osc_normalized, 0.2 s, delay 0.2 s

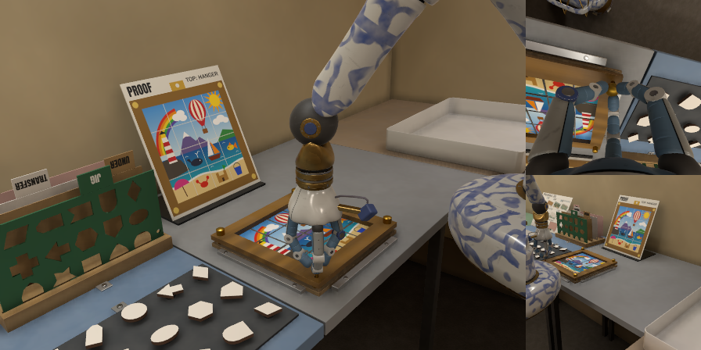R 325 346 878, 0 0 -100, 19 98 0, 13, tips 0 -17 145, 12 7 144, -11 7 144. Base. Camera -144 845 1321, 71 -60 -37, -66 -75 -6

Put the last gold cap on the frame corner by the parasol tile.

[-0.001, 0.002, -0.025, 0.000, 0.000, 0.000, 1.00, 0.000, 0.000, 0.000, 0.000, 0.000, 0.000, 0.000, 0.000, 0.000, 0.000, 0.000, 0.000]
